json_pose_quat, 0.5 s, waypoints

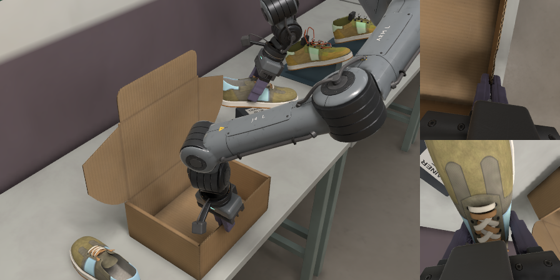R 341 -85 204, 42 5 -91, -9 100 1, 59. L 416 364 107, -18 -25 -95, -81 59 0, 6. Base. Camera 437 1156 930, 2 -81 -59, -100 -2 0
{"right": {"position": [0.341, -0.085, 0.204], "rotation": [0.213, -0.040, 0.976, 0.014], "gripper": 0.059}, "left": {"position": [0.416, 0.364, 0.107], "rotation": [0.141, 0.446, -0.881, 0.072], "gripper": 0.006}, "base": [0.000, 0.000, 0.000]}

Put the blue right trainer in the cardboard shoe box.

{"right": {"position": [0.327, -0.087, 0.216], "rotation": [0.212, -0.105, 0.971, 0.024], "gripper": 0.050}, "left": {"rotation": [0.140, 0.446, -0.881, 0.072], "gripper": 0.004}}
